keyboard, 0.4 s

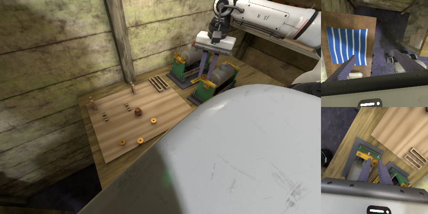R 196 363 489, 0 100 0, -87 0 50, 25. L -561 232 -88, 0 100 0, 69 0 72, 128. Base. Head -46 50. Camera 527, 0 77 64, 100 0 0

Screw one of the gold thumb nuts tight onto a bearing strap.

R> e47 x3
